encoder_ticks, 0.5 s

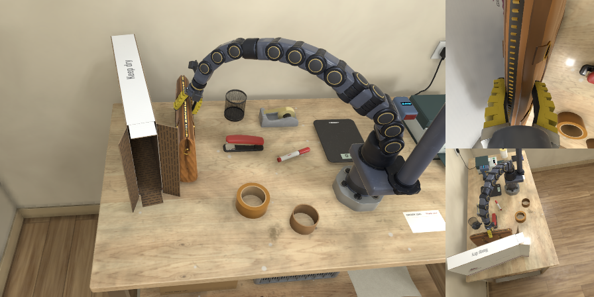R joints 9 20 12 11 0 18 57, 568 -227 1081, 38 -1 -93, -93 -1 -38, 39. Camera 604 670 1878, -12 -66 -74, -99 11 7
2146,2279,2187,2169,2045,2258,2699,39

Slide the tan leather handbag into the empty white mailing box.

2149,2274,2183,2164,2038,2269,2708,29
